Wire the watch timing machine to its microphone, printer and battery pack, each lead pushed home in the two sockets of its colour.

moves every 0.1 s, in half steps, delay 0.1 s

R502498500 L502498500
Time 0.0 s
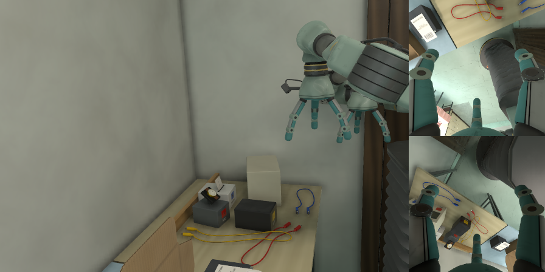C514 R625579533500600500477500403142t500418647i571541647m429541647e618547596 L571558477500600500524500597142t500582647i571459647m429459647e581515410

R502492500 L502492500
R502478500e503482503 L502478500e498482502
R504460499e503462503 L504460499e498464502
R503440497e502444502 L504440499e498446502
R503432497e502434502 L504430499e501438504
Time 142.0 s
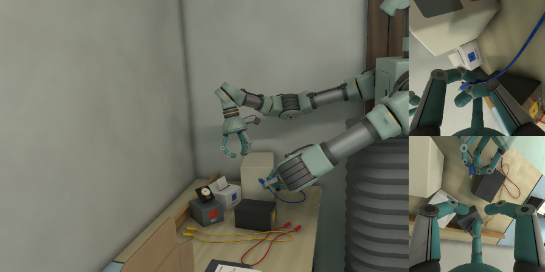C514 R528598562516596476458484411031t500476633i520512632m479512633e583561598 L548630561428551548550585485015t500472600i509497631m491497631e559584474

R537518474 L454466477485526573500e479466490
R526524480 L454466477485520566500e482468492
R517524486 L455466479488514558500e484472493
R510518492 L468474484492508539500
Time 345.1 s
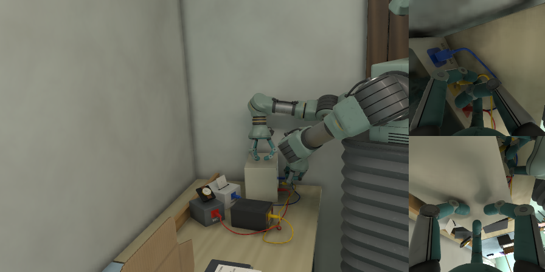C514 R550616601495597476531479407028t500477633i519511633m481511633e618564587 L583648605477595522597525494014t500473599i508497632m491497632e570582526

hold
hold
hold
hold
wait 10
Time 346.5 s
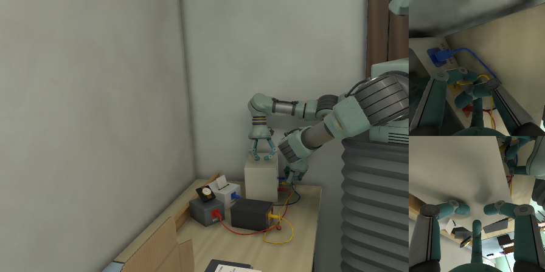C514 R550616601495597476531479407028t500477633i519511633m481511633e618564587 L583648605477595522597525494014t500473598i508497632m491497632e570582526

hold
hold
hold
hold
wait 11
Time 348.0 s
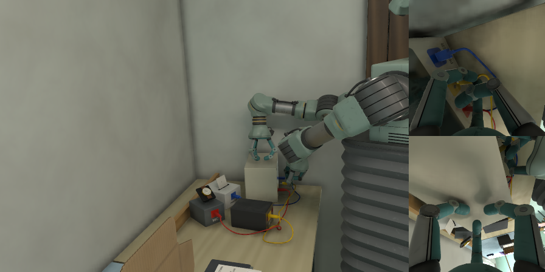C514 R550616601495597476531479407028t500477633i519511633m481511633e618564587 L583648605477595522597525494014t500473599i508497632m491497632e570582526

hold
hold
hold
hold
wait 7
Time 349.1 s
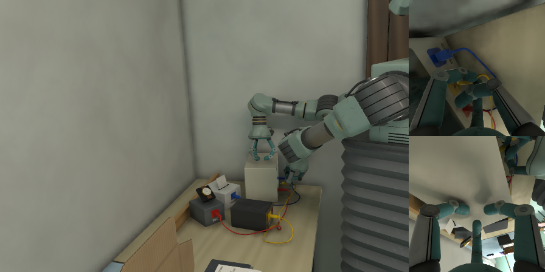C514 R550616601495597476531479407028t500477633i519511633m481511633e618564587 L583648605477595522597525494014t500473599i508497632m491497632e570582526

hold
hold
hold
hold
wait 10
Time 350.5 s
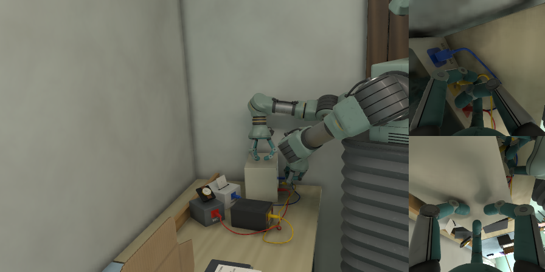C514 R550616601495597476531479407028t500477633i519511633m481511633e618564587 L583648605477595522597525494014t500473598i508497632m491497632e570582526

hold
hold
hold
hold
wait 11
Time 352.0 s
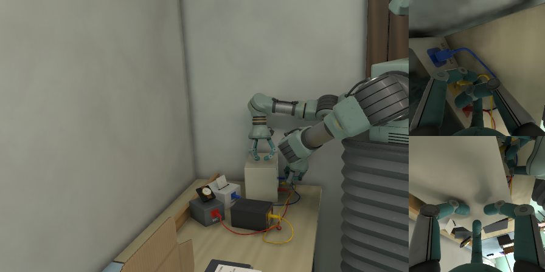C514 R550616601495597476531479407028t500477633i519511633m481511633e618564587 L583648605477595522597525494014t500473599i508497632m491497631e570582526

hold
hold
hold
hold
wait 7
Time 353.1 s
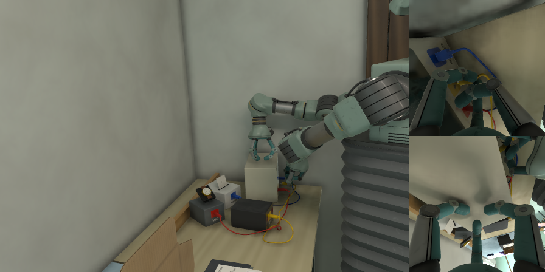C514 R550616601495597476531479407028t500477633i519511633m481511633e618564587 L583648605477595522597525494014t500473599i508497632m491497631e570582526

hold
hold
hold
hold
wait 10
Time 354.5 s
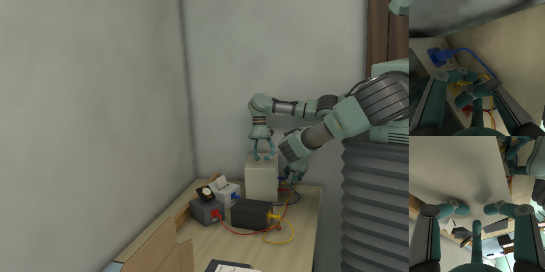C514 R550616601495597476531479407028t500477633i519511633m481511633e618564587 L583648605477595522597525494014t500473598i508497632m491497631e570582526

hold
hold
hold
hold
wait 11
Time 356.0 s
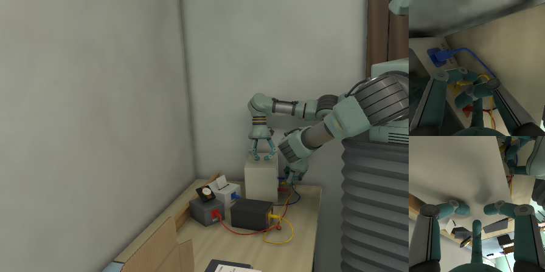C514 R550616601495597476531479407028t500477633i519511633m481511633e618564587 L583648605477595522597525494014t500473599i508497632m491497631e570582526

hold
hold
hold
hold
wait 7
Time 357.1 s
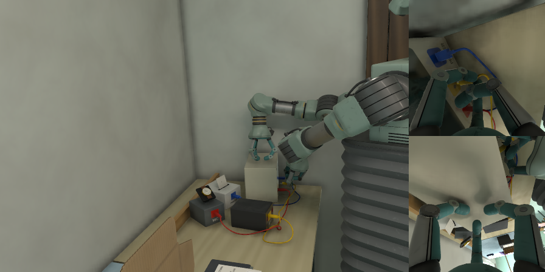C514 R550616601495597476531479407028t500477633i519511633m481511633e618564587 L583648605477595522597525494014t500473599i508497632m491497631e570582526

hold
hold
hold
hold
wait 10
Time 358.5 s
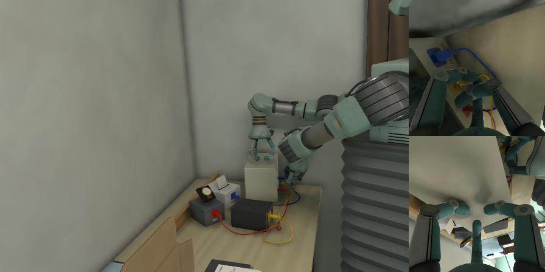C514 R550616601495597476531479407028t500477633i519511633m481511633e618564587 L583648605477595522597525494014t500473598i508497632m491497631e570582526

hold
hold
hold
hold
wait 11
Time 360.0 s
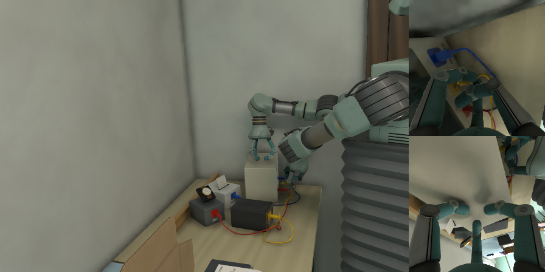C514 R550616601495597476531479407028t500477633i519511633m481511633e618564587 L583648605477595522597525494014t500473599i508497632m491497631e570582526

hold
hold
hold
hold
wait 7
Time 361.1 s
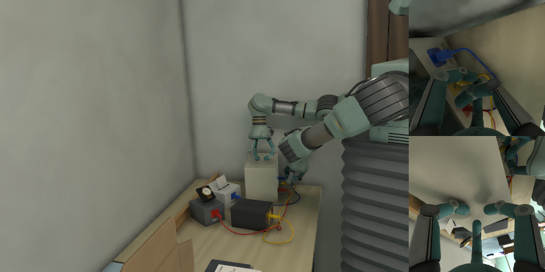C514 R550616601495597476531479407028t500477633i519511633m481511633e618564587 L583648605477595522597525494014t500473599i508497632m491497631e570582526

hold
hold
hold
hold
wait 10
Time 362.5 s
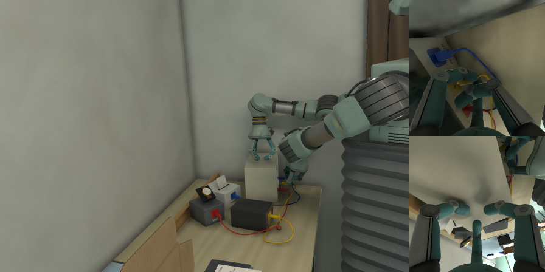C514 R550616601495597476531479407028t500477633i519511633m481511633e618564587 L583648605477595522597525494014t500473598i508497632m491497631e570582526

hold
hold
hold
hold
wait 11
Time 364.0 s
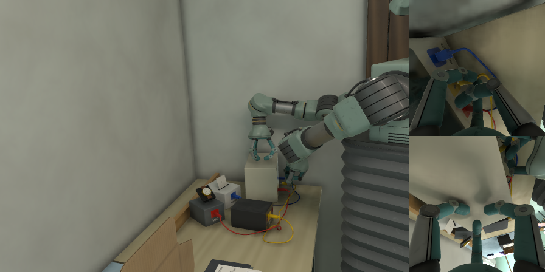C514 R550616601495597476531479407028t500477633i519511633m481511633e618564587 L583648605477595522597525494014t500473599i508497632m491497631e570582526

hold
hold
hold
hold
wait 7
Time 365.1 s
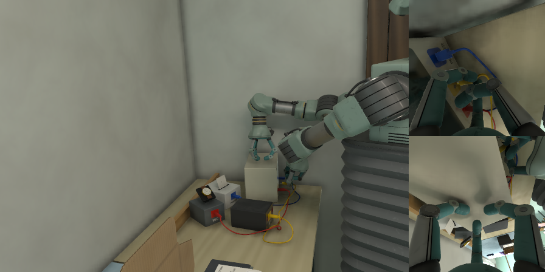C514 R550616601495597476531479407028t500477633i519511633m481511633e618564587 L583648605477595522597525494014t500473599i508497632m491497631e570582526

hold
hold
hold
hold
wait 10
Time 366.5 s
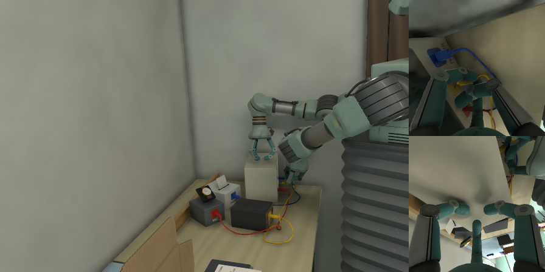C514 R550616601495597476531479407028t500477633i519511633m481511633e618564587 L583648605477595522597525494014t500473598i508497632m491497631e570582526

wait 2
L496492489501508504500
L492490483502518508500
L488490484502518508500
R503498495 L489494488
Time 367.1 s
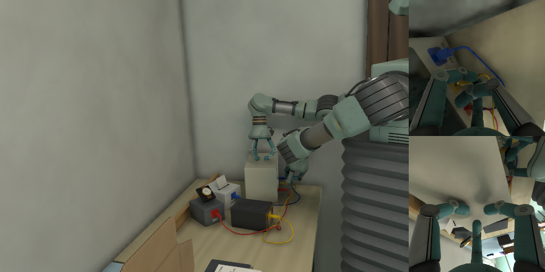C514 R550616601495597476531479407028t500477633i519511633m481511633e618564587 L582647604476594524596527489014t500473599i508497632m491497631e568583525

L492498493
hold
R505498495 L495500497
L495500497
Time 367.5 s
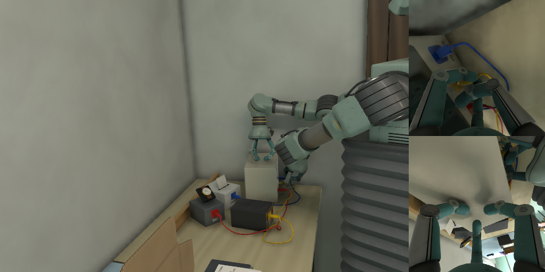C514 R550616601495597476531479407028t500477633i519511633m481511633e618564587 L581647603476594525595528486014t500473598i508497632m491497631e566583524

R505498495 L495500497
R503498495 L495500497
hold
R503498495 L495498497
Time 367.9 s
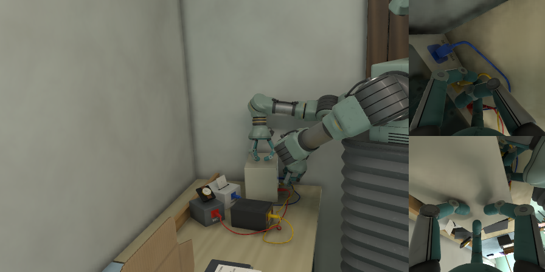C514 R550617601495597476531479407028t500477633i519511633m481511633e618564587 L580648603476594525595528486014t500473598i508497632m491497631e566583524

L493496497
L491496498
R505498495
hold
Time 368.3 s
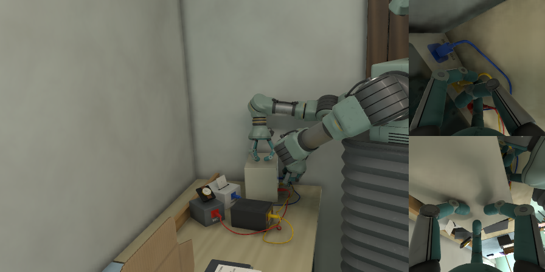C514 R550617601495597476531479407028t500477633i519511633m481511633e618564586 L579648603476594525595528486013t500473599i508498631m491498631e566583524

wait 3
L498496498
hold
hold
Rt500500499
hold
R503500495 L497494497
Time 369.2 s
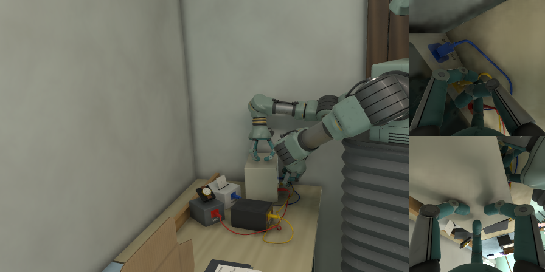C514 R550617601495597476531479407028t500477632i519511633m481511633e618564587 L579648603476594525595528486013t500473599i508498631m491499631e566583524

R503502495
R503504495t500500501 L496494499
R503506495 L494494499
R503508495 L492496500
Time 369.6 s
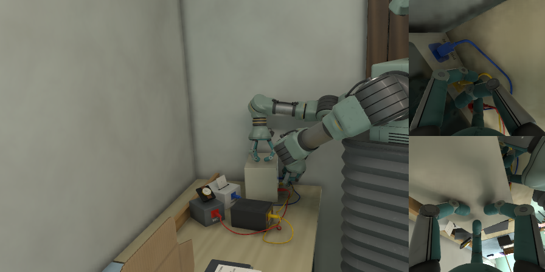C514 R550617601495597476531479407028t500478631i519511633m481511633e618564586 L579647603476594525595528486013t500473598i508498631m491499631e565583524

L492496500
R503508493t500498502
hold
Rt500497503
hold
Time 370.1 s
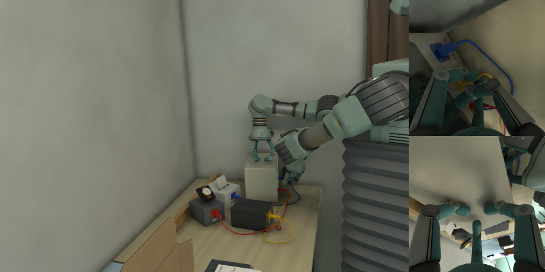C514 R550618602494597477531480407027t500479631i519511633m481511633e618564586 L579647603476594525595528486013t500473599i508499631m491499631e565583524

Rt500496504
hold
Rt500495504
hold
Rt500494504
Rt500494505
Rt500493505
R505510493 L491498498500500502500
R510514492t500493505 L488498501501498506500
R514520491 L482500504502498508500
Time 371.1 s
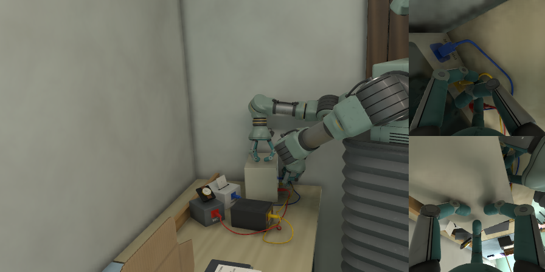C514 R550618601494597477531480407027t500479631i519511633m481511633e618564586 L579647603476594525595528486013t500473599i508499631m491499631e566583524

R522526489t500492506 L475500505502498512500
R526532488 L468498505502498512500
R529532490 L464498504502498512500
R529534492 L458496505502498510500
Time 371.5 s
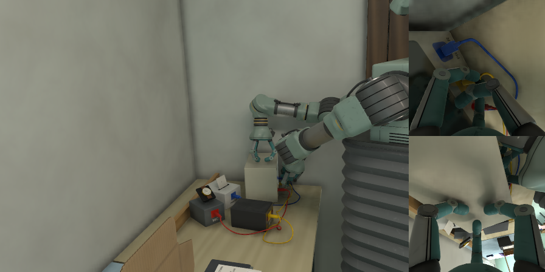C514 R551617601493597478532481407029t500476632i519511633m481511633e620567587 L577648604472592526594532487013t500473598i508502630m491502630e566583524

R531534493t500496506 L458498505t500499500i493495498
R529534494t500497507 L456498505t500499501i493493499m505493501
L458500505i494494499m505494500
Rt500497507 Lt500499502
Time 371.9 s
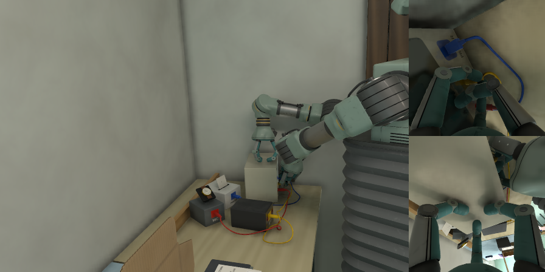C514 R553618600492597479533482407029t500476631i519511633m481511633e623569589 L575647605470591527593535487017t500473599i508506627m491507627e566582524

Rt500497507
hold
Lt500502500
Lt500504502i497494501m503495501
Lt500505504
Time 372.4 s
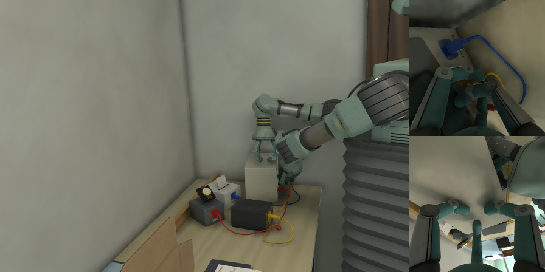C514 R553617600492597479533482407029t500477632i519511633m481511633e623569589 L574647605469591527593535488018t500472600i507508626m490508626e566582525

Rt500496507 L467498501t500501498
Lt500498496
Rt500496508 L471498500t500495492
hold
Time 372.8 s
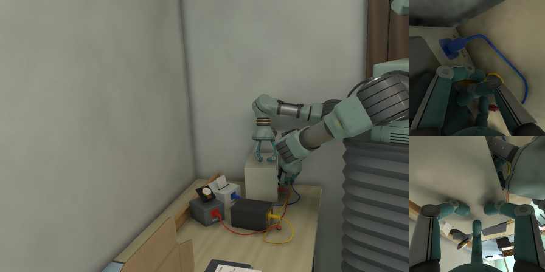C514 R553617600492597479532482407028t500478632i519511633m481511633e623569589 L573647605469591527593535488019t500476600i507511625m490511624e566582525

Rt500495508 Lt500496498
Rt500495507 Lt500495496
L469498500t500496491
L465502501t500497492
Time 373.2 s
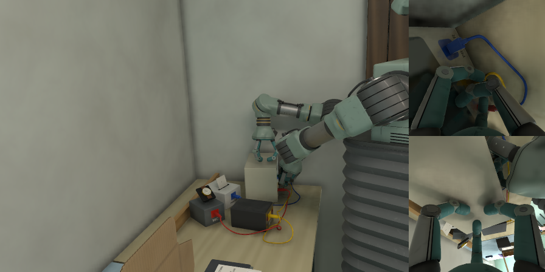C514 R553617600492597479533482407028t500478633i519511633m481511633e623569589 L574648605469591527593535488019t500474600i507509625m490510625e566582525

R517536492t500495506 L462502502t500498495i498495502m503495502
R519536492 L458504503t500501498
L456504503
Rt500496505 L454504504t500501504
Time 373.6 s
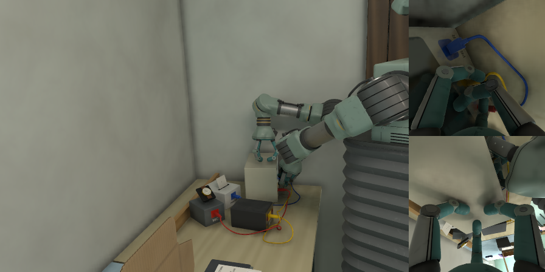C514 R553617600492597479533482407029t500477633i519511633m481511633e623569589 L573648605469591527593536488021t500473594i507511624m490511624e567582525

R518536496t500497505 L454504504t500501507
Lt500501510i499495502m502494503
Rt500498505 L455504501t500500511m502495503
Rt500499504 Lt500499510
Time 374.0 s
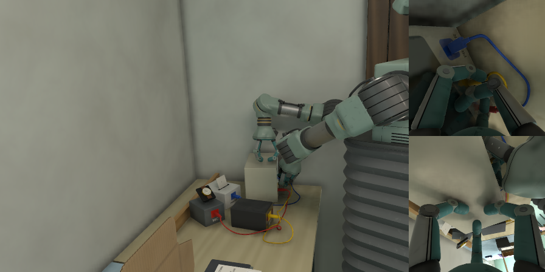C514 R554617600492597479533483407029t500476633i519511633m481511633e623570589 L573648605468591528593536488021t500475594i507513623m490513623e567582525

Lt500499509m502494503
Rt500499504
R511534496 L461504500
R505532497 L473502498
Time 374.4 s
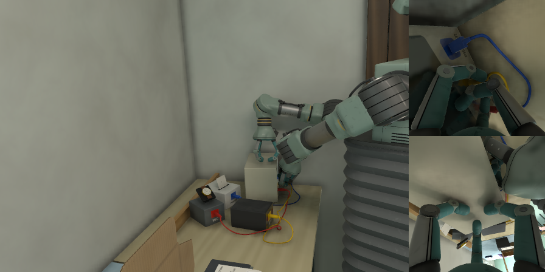C514 R554617600492597479533482407028t500478632i519511633m481511633e623570589 L572648606467590528592537488022t500476594i508513623m490514622e567582525

R498528498 L485500495
R492522500 L494500493e496494501
R487516497 L502498491
R485512495t500493506 L507498492t500498502
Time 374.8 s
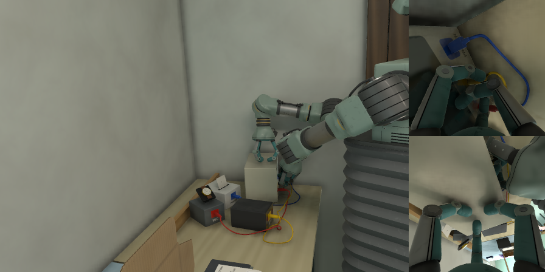C514 R553618601494597479531482407025t500483631i519511633m481511633e622568588 L573648605467590527592538489020t500474599i508511624m490512624e567583525

R484508493t500490506 L507498492t500497499m502497501
Rt500488507 L505498495t500497499
Rt500487507
Rt500486507 Lt500501499m502499499
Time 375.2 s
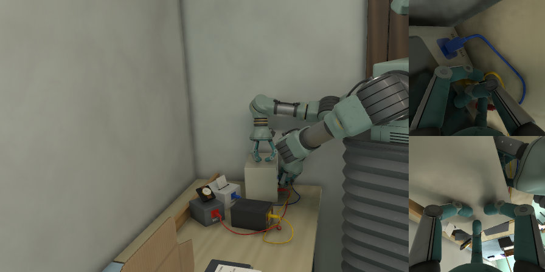C514 R551618602494597478530481407025t500483631i519511633m481511633e619566587 L574648604468591527592536488020t500472600i509508626m490508626e566582525

Rt500485507 Lt500502499i497498499
Rt500485507
Rt500484507
Rt500484507
Rt500484507
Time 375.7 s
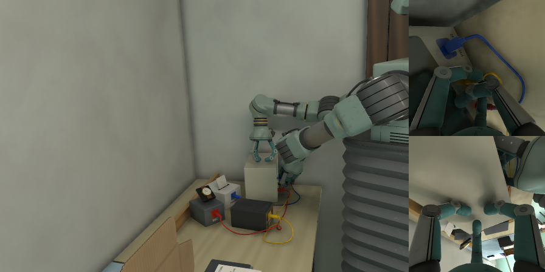C514 R551618601494597477531480407027t500480631i519511633m481511633e619565587 L574647604468591526592536488017t500473599i509507626m490507626e566582524

Rt500484507 L498500500
hold
hold
Rt500485508
Rt500485508
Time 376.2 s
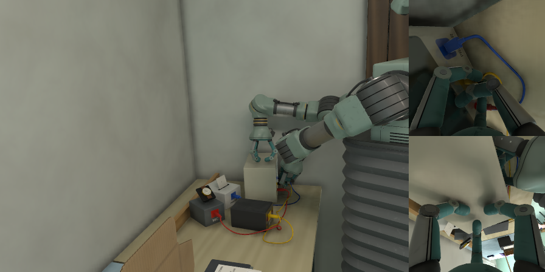C514 R551617601494597477531480407028t500478631i519511633m481511633e619565587 L574648604468591526593536488017t500473600i509506626m490507626e567582525

hold
Lt500503504i497495503m503496502
R503508497 L503498497t500527527i507488507m496485508
R502506498 L503498497t500544531i516482507m487479507
R500500498 L501496496i518482506m484480506
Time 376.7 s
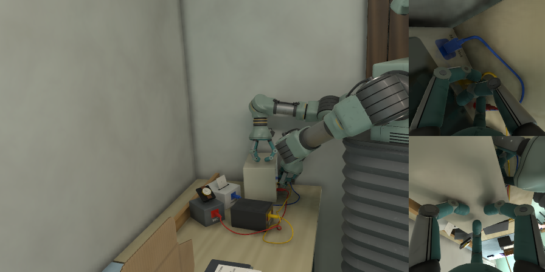C514 R551617601494597477531480407029t500477632i519511633m481511633e619565587 L575647604468591527593536488011t500479607i509503629m490503629e567582525

R500496500t500488507 L502492498t500524510i511484502m488484502
R502488500 L507482492t500522509i501496499m497498499
R504482499t500491505 L508464490t500519507i496502498m503504498
R503472497t500493504 L513440485t500512504
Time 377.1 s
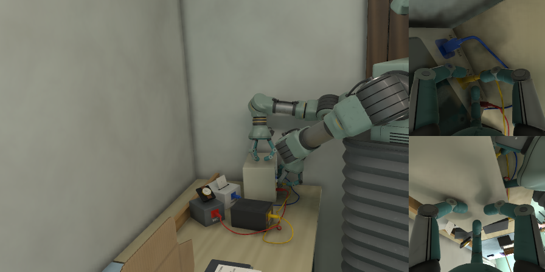C514 R550616601494597477531480407032t500473635i519511633m481511633e618564586 L575646604468591526593536488034t500518631i524484634m477483634e566582525

R505462497t500497502 L512428481t500501500
R505460495t500503498 L512436481t500494499
R505466495t500509495 L507456486
Rt500510494 L504478491t500496499
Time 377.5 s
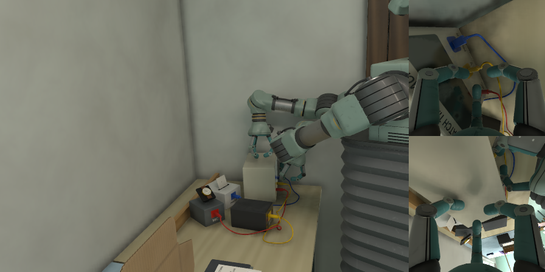C514 R550613601495597476531479407036t500467639i519511633m481511633e618562587 L577638603468591527593536488034t500528634i520488633m480488632e563580524

R503488495 L501490496
hold
hold
hold
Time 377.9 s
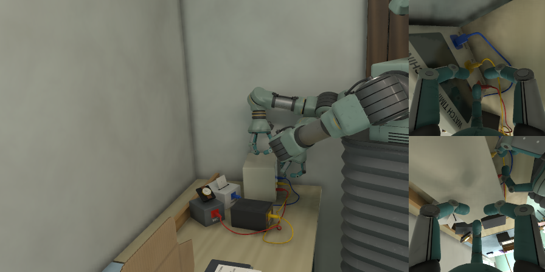C514 R550610601495597476531479407029t500477633i519511633m481511633e618561588 L577635601468591526593536488030t500523633i520488632m480488632e562579524

hold
hold
hold
L501496496
hold
hold
L501496496
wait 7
R494480489500498502500t500495500i505503500m495503500 L494492473e477498488
R481466479500494502500t500489503i513507506m488507506 L486488446500502500500
